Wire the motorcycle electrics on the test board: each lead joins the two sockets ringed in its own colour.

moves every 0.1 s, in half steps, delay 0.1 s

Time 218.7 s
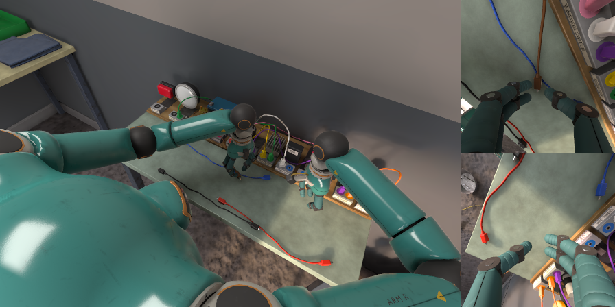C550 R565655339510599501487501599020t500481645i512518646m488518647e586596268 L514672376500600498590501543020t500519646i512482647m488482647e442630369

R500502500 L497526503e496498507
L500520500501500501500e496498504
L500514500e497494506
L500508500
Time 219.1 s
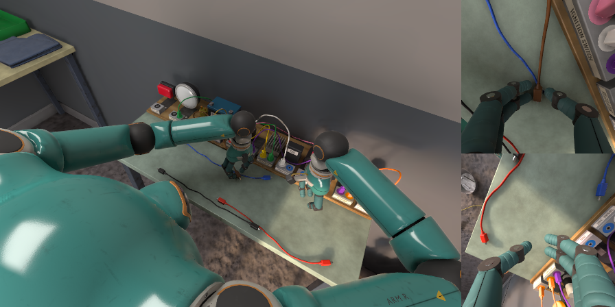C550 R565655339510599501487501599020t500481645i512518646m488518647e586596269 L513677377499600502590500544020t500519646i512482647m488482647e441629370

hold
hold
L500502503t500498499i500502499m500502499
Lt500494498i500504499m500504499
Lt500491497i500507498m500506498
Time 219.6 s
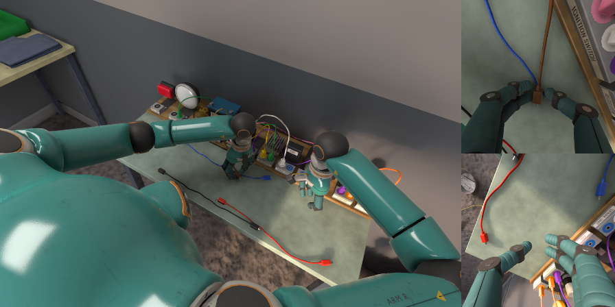C550 R565655339510599501487501599020t500481645i512518646m488518647e586596269 L513678377499600502590501544019t500519645i512482647m488482646e441629370

Lt500491497i500508498m500507498
Lt500493498m500506498
Lt500494498m500507498
Lt500493498i500505499
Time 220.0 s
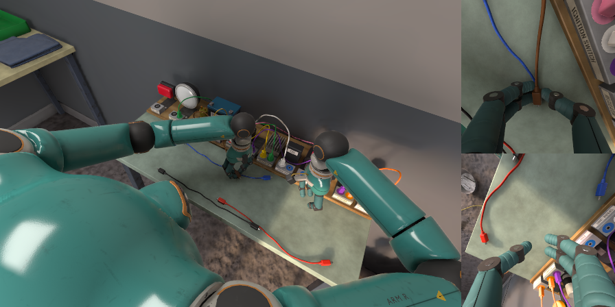C550 R565655339510599501487501599020t500481645i512518646m488518647e586596269 L513678377499600502590501544008t500512644i512488645m488486645e441629370

hold
L500498500t500491497i500507498m500508498
R499500501 L500490500t500489495i500509497m500510497
R496500504 L499478501t500488495e497482514
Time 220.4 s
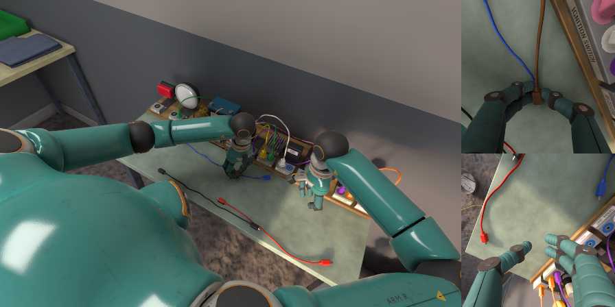C550 R565655339510599501487501599020t500481645i512518646m488518647e586596269 L513677377499600502590501544007t500512644i512488646m488487646e441629370

R492500506 L496456499500502497500m500511496e491464530
R487502507 L492436500503506494500i500509496e481452540
R485502510 L482426502508514489500e464446549
R483500512 L470430502511522486500e450458546
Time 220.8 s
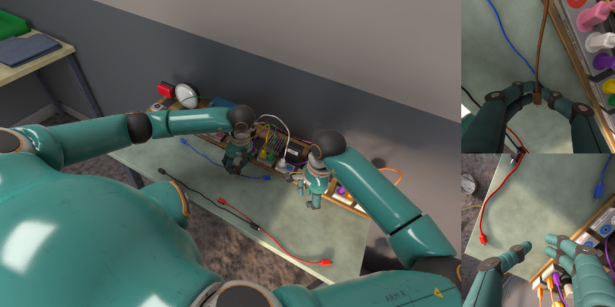C550 R563655340510599501487501599020t500481645i512518646m488518647e586597270 L512669377501600503591498542007t500512644i512489646m488487646e439622376

R483500512 L460448506514526483500e437478536
R483500512 L456468511517526483500
R483500512 L455484515518526484500
R483502512 L455492515520526483500
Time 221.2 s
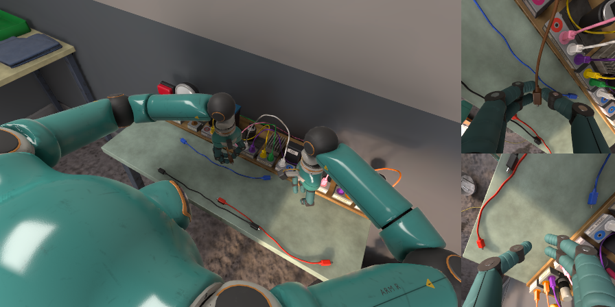C550 R560655342510599501487501599020t500481645i512518646m488518647e585598274 L505657379515598513596483524007t500512644i512489645m488487646e425616384

R483502512 L455498515520526483500
R483500512 L455498518521526484500
R482500513 L455498518522524486500
R482500513 L455498518524524487500
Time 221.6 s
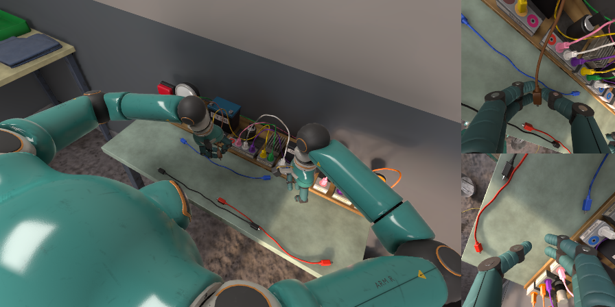C550 R556656345510599501487501599020t500481645i512518646m488518647e583599277 L495656382530593523595469501007t500512644i512489645m488487646e408617387

R483500512 L456500516524524487500
R483502512 L456500516527524487500
R483502512 L455500518527522487500
R482500510 L455498518528522488500e413502477
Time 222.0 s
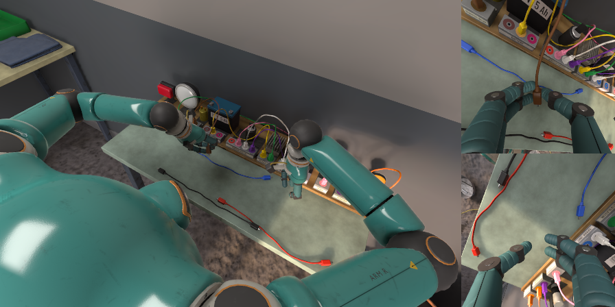C550 R552656348510599501487500599020t500481645i512518646m488518647e582600281 L486655386544584533590462477007t500512644i512489645m488487646e390616386

R482500510 L455498518528520488500
R483502512 L455500518530520490500
R482500513 L455500518530518490500
R483500512 L456500516530518490500
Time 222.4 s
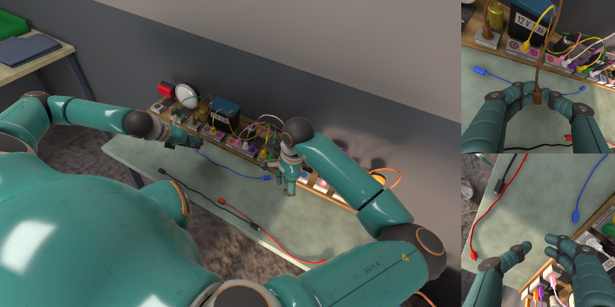C550 R548656350510599501487501599020t500481645i512518646m488518647e580601285 L477655390557571541581462455007t500512644i512489645m488487646e371615381

R485500510 L463500515528516491500
R489502509 L470500513524512493500e446538447
R489502509 L476500516523510494500e451590419
R486502509 L475504526525510494500e462612396
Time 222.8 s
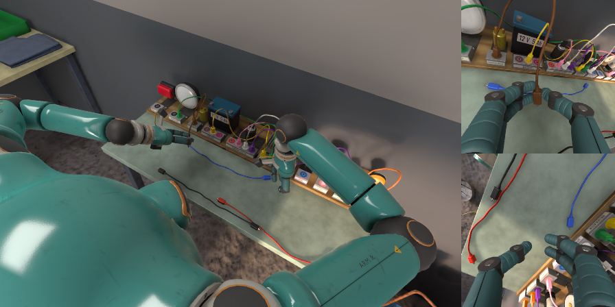C550 R545656352510599501487500599020t500481645i512518646m488518647e579601288 L469654393566558547572468439007t500512644i512489645m488487646e357616372

R483498512 L479502538532512492500e474604394
R483502512 L492510543535512492500e497592408
R483502512 L508512547537510494500e519580429
R485500513 L518510545537508494500e535570444
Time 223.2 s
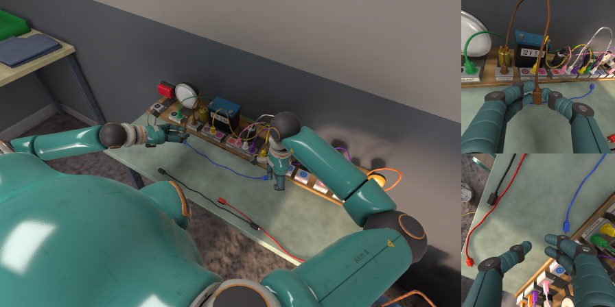C550 R542656354510599501487500599020t500481645i512518646m488518647e577602291 L466655400573544552564479426007t500512644i512489645m488487646e351637351

R485504513 L523512542537508494500e542562454
R488510521 L529512542537506494500e552560461
R493516530 L535512542537502494500e562556468
R503530542 L539516543534498494500e574558466
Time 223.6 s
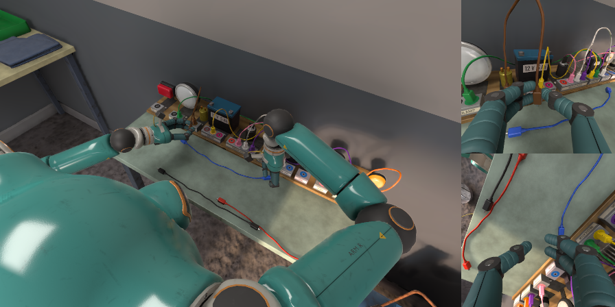C550 R538657358511599501487500599020t500481645i512518646m488518647e574603295 L471656410578526556559497419007t500512644i512489645m488487646e360651342

R511538552 L542514540528494497500e586554466
R515542554 L540514536518490498500e583542475
R518536545 L536508529510492498500e571528485
R515528531 L526508519503494500500
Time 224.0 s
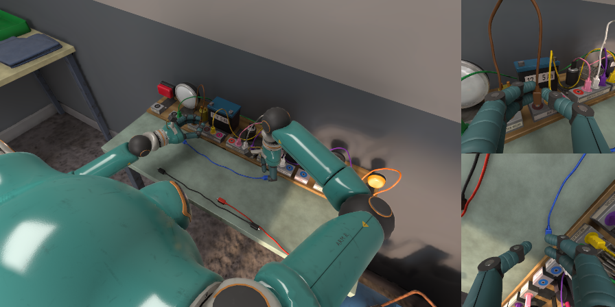C550 R540665368510599500487501599020t500481645i512518646m488518647e569606302 L479659419577511563562512422007t500512644i512489645m488487646e377661336

R510516518 L514506511
R506506508
L501500501
hold
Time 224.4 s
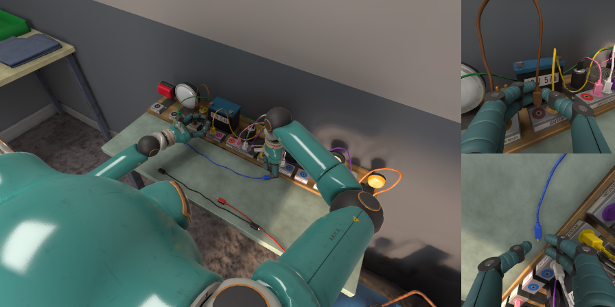C550 R542669373510599501487501599020t500481645i512518646m488518647e567607304 L483661422575510565564513424007t500512644i512489645m488487646e384664335

hold
hold
R493506499 L500502500499500501500
R487512499500502500500 L499506501496500501500e506502494
R483520497500504500500 L499510501496500501500e507504493
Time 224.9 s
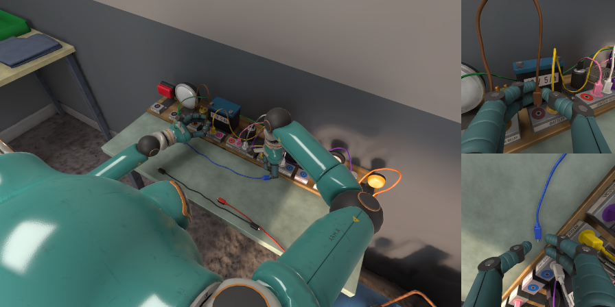C550 R542669373510599501487500599020t500481645i512518646m488518647e567607304 L483661422575511565564513424007t500512644i512489645m488487646e384664335

R484524499500506500500 L499514501e504504493
R489528497 L499520499499500501500e504504493
R496524499 L500520500e506502491
R499522499 L500518500e504502493
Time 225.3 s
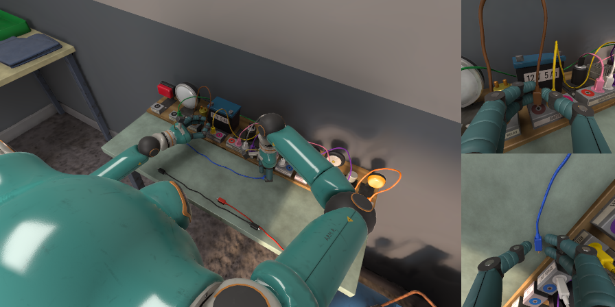C550 R539674372510599500490501600020t500481645i512518646m488518647e565610305 L483664422575513565564512424007t500512644i512489645m488487646e385664333

R500516500 L500512500e503502494
L499512499e503502494
Le500502497
hold
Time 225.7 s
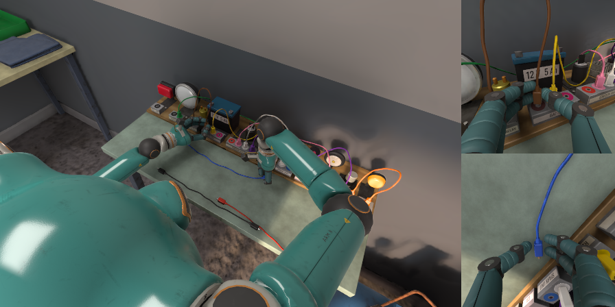C550 R539677372510599501490500600019t500481645i512518646m488518647e564611304 L483665422575512565564512424007t500512644i512489645m488487646e386665332

Ri500501501
hold
Rt500499500
Rt500502500i500498501m500498500 L500510500t500485493i500511496m500513495
Rt500507498i500496499m500494498 L500522500497500503500t500480490i500515494m500517493
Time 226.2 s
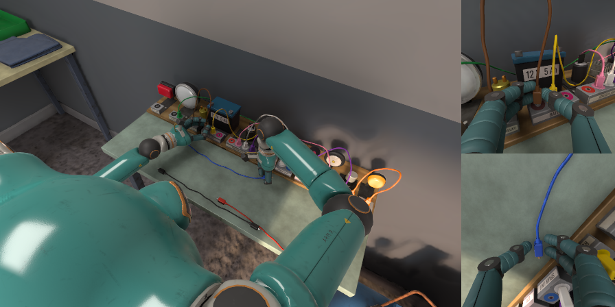C550 R539677372510599501490500600020t500481645i512518646m488518647e564612305 L483666422575512565564512424007t500512644i512489645m488487646e386665332

R500502500t500515494i500490497m500488496 L500534500496500504500t500479489i500515493e510504490
Rt500522490i500484494m500482493 L500536500494500506500i500516493m500518492e513506487
Rt500519491i500486495m500483493 Le508506489
R503500503t500518491i500486495 L499534501490500510500
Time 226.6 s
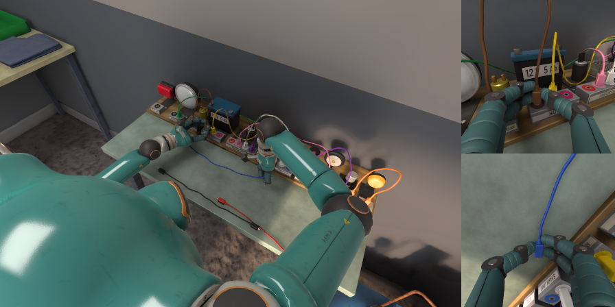C550 R538677372510599501490500600006t500489643i512512644m488513645e564612305 L483667422575513565564512424006t500511644i512489645m488487646e388665331

Rt500516492i500488496m500485494 L500526500489500511500e515506490
Rt500518491i500487495m500483493 L499528499497500503500e507504487
L496530496506500491500e490500490
L496528499501500496500e494502492
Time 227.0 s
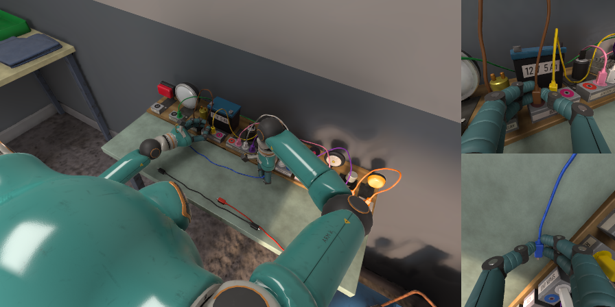C550 R538677372510599501490500600006t500489643i512512645m488513646e564612305 L483667422575513565564512424006t500511644i512488646m488487646e390666330

L496526499493500507500e507504490
L497526497
L499526499493500507500
Rt500513494i500490496m500487495
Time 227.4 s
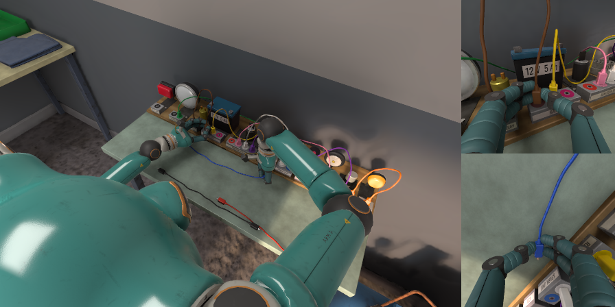C550 R539677372510599501490500600006t500489643i512512645m488513646e564612305 L483667422575512565564512424006t500511644i512488646m488487646e391666329

Rt500514494m500486495
Rt500516492i500488495m500484494
R501494501 L497522497t500483491i500515493m500516493
R501486501t500515493i500489496m500485494 L499512499t500484492i500514494m500515494
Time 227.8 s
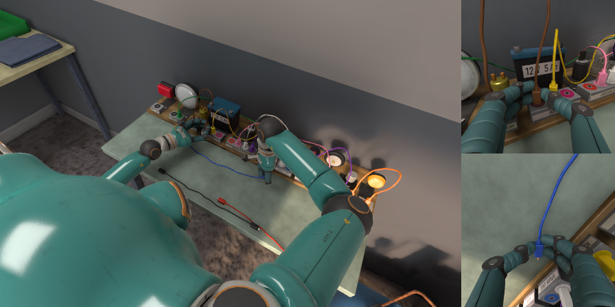C550 R538677372510599501490500600006t500489643i512512645m488513646e564612305 L483667422575513565564512424006t500511644i512488646m488487646e391667328

R497466497503502500500t500512495i500492497m500488495 L499506499t500486493i500512495m500513495
R491444486504504501500t500508497i500495499m500491497 L500502500t500494497i500506497m500507497
R487430470508508500500 L497502497t500503501i500498500m500500499
R482426455516516501500e536482457 L494500494t500506502i500496501m500497501
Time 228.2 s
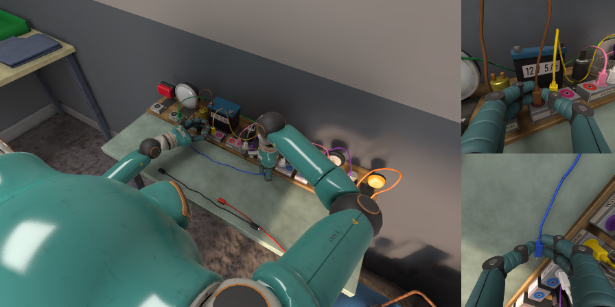C550 R538668370510599503493498600007t500488644i512512645m488513646e567609303 L483667422575515565564512424007t500512644i512488646m488487646e392667328

R485438446523522503500i500494498e540492444 L484498485500502500500t500506502i500496501
R492458448524524504500t500510496i500493497m500489496e537500441 L468492472500504500500t500506502
R498478456524524504500t500512495i500492497m500488496 L457488461500506500500t500502500
R502492466524524507500t500510496i500493497m500490496 L454482455500510500500
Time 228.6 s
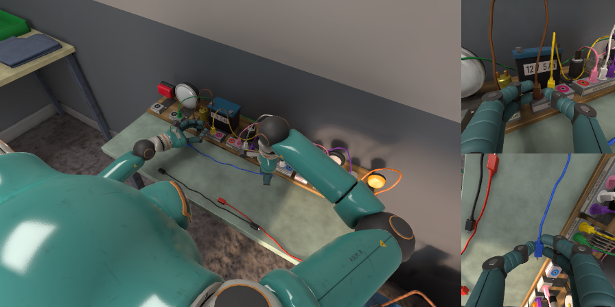C550 R535656360510598519509480598007t500489644i512512646m488513646e575606292 L478666418576516563562511423016t500518646i512484647m488484647e387667326

R507500473526524508500t500508497i500495498m500491497 L454480447500512503500t500501500i500498500m500498500
R510502476526524508500 L455478440500510508500t500501500
R510500476526522508500 L458478437500508520500
R508500474524522510500 L460478438500506531500
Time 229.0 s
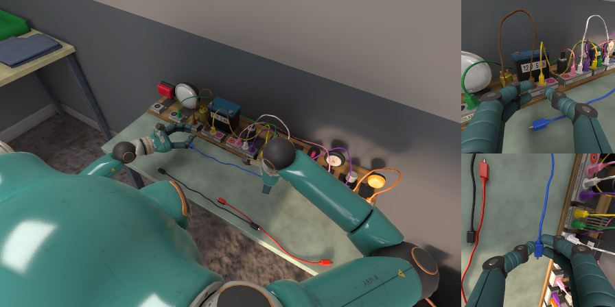C550 R537655354510593536527462589007t500488644i512512646m488513647e581609279 L468661405580519557556514418019t500519646i512483647m488482647e372664321

R508500474526522511500 L464480445501506537500
R510502476526522511500 L468484458501506537500
R510502476526522514500 L476490468499506538500
R510502476526520514500 L483496478499508538500
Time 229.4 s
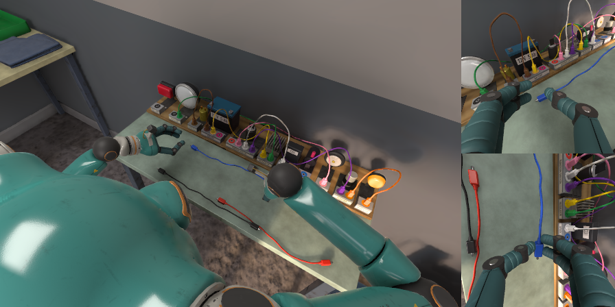C550 R539654349510585552545450574007t500488644i512512646m488513647e583611266 L461657394574540554546529416019t500519646i512482647m488482647e366661317

R511500474526520514500 L487496485498510537500
R510500476527518515500 L488498486498512537500
R508500477524516515500 L490498487498512534500e502482564
R504502482520514514500e486524439 L490498490496510530500
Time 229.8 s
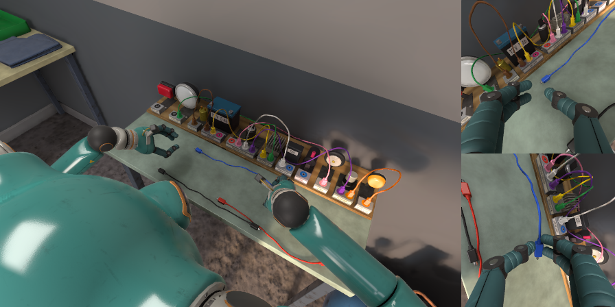C550 R540654344509574567560443556007t500488644i512512646m488513647e584614250 L457657391564559549530539413019t500519646i512482647m488482647e363658328

R500500486519510512500e458580434 L493498490496508527500
R503500486520510514500e413640421 L491500489496510527500
R512504481523514517500i500494498e379652413 L490500487495514531500
R522504488526518519500t500510496i500493498m500489496e387608424 L488496486495516534500
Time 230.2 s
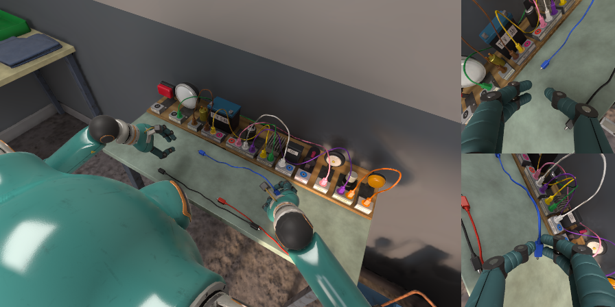C550 R541653341507564576571443541007t500488644i512512646m488513647e574630235 L455657388553573543515541410019t500519646i512482647m488482647e364654340

R528506505526516519500t500512495i500492497m500488495e424558449 L488498486493516535500
R533508526527514521500t500511496i500493497m500489496e452534475 L490498487492518534500e508448581
R535512545526514522500t500508497i500495498m500491497 L490500487492518534500e498428588
R536510557527512524500 L489498489492518534500e501420585
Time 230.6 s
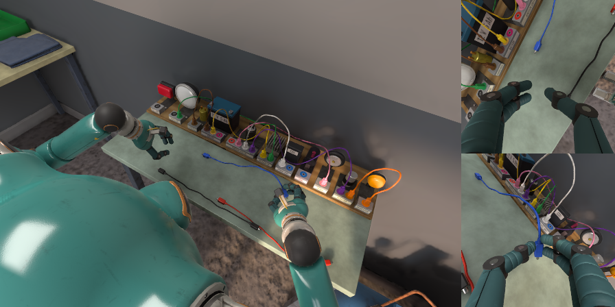C550 R549654346508548588585450520007t500489645i512512646m488513647e555648224 L452656385535588532491538408019t500519646i512482647m488482647e367642360

R535510562529510522500i500494498 L488498486489518534500e508422575
R536512563527510524500t500510496i500493497m500489496 L488498486488520533500e514424566
R533512566527510524500t500512495i500492497m500488495 L488498486486520531500e516426558
R528516566526508525500t500513494i500491496m500487495 L488500486485520530500e521432551
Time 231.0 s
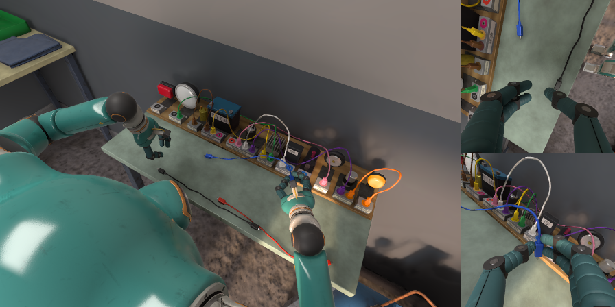C550 R555656358507533594592462506007t500489645i512512646m488513647e550653229 L449656382518596523472527408019t500519646i512482647m488482647e369629372

R522514566526506525500 L488498486486520528500e523434545
R515516562524504524500t500511495i500492497m500488495e477524550 L490500487485520527500e527442538
R508514552526504522500t500509496i500494498m500490496 L491498489485520527500e530452532
R503512537520504520500t500508497 L493500490486516523500e527466524
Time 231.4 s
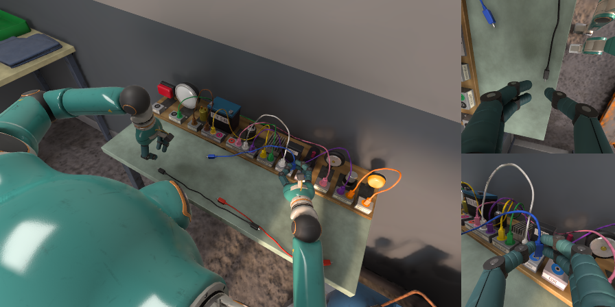C550 R559658372506515599598479497007t500489644i512512646m488513647e546658240 L446656379500599511455509411019t500519646i512482647m488482647e373615382

R503508523511502511500 L494500494492510514500e517476514
R502504513506500506500 L497500497494504506500e506486506
L499500499499502501500
hold
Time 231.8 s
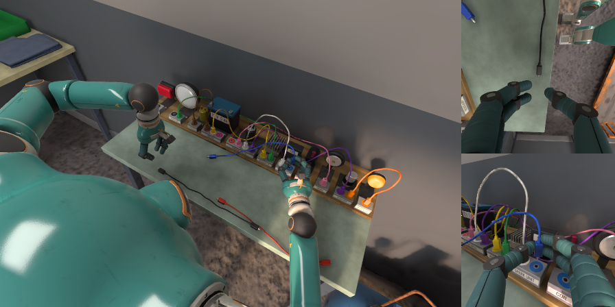C550 R560660377506507600599488495007t500488645i512512646m488513647e545659245 L444656378491599505449500414019t500519646i512482647m488482647e377609385

hold
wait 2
R500504500
R499508499501502499500
R499512499
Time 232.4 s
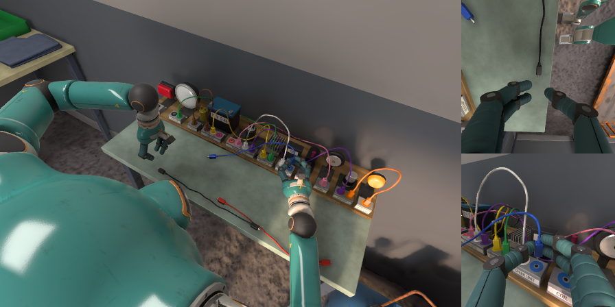C550 R560660377506508600599488495007t500488645i512512646m488513647e545659245 L444656378491599506448500414019t500519646i512482647m488482647e377609385

R499514499
R500518500
R501522499
R500520500
